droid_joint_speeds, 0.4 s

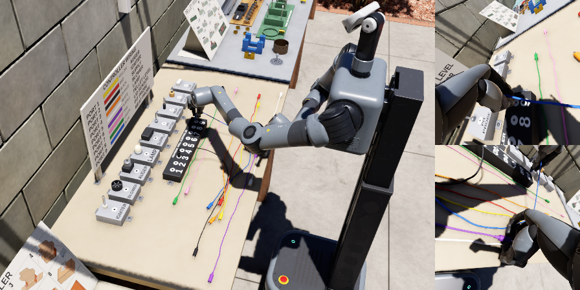R joints 17 32 -72 120 -4 -101 99, 371 -49 1, -13 1 -99, 91 -40 -12, 10, tips 18 28 108, 25 64 108, 6 44 74, -13 40 66. L joints 58 8 -54 57 56 -45 -8, 672 -129 77, 8 -7 -99, -54 84 -10, 2, tips 17 -34 124, 24 -52 124, 6 -54 125, -14 -43 56. Torso joints 741. Base. Camera 111 1420 1361, 21 -72 -66, -95 -31 3

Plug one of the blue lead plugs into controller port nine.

[0.00, 0.00, 0.00, 0.00, 0.00, 0.00, 0.00, 0.89, 0.000, 0.000, 0.000, 0.000, 0.000, 0.000, 0.000, 0.000, 0.000, 0.000, 0.000, 0.000, 0.01, 0.00, 0.00, 0.00, 0.00, -0.02, 0.00, 1.00, -0.003, 0.015, 0.007, 0.001, -0.005, 0.003, 0.000, -0.006, 0.002, 0.000, 0.000, 0.000, 0.000, 0.000, 0.000, 0.000]
